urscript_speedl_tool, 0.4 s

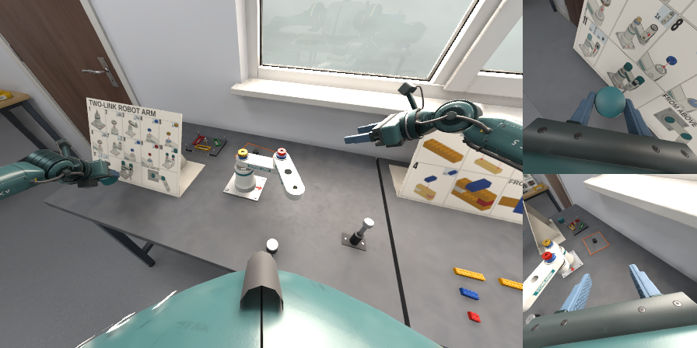R 281 303 467, -54 59 60, 74 -1 67, 68. L -539 458 445, -19 79 59, 95 -1 31, 50. Base. Head 0 45. Camera 551, 0 71 71, 100 0 0

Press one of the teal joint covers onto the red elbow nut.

speedl(in_tool([0.000, 0.000, 0.000, 0.00, 0.00, 0.00]), a=5) # right
rq_move(98) # right
speedl(in_tool([-0.027, 0.219, -0.099, -0.27, 0.00, 0.33]), a=5) # left
rq_move(163) # left
set_base([0.000, 0.000, 0.000])
set_head([0.00, 0.00])
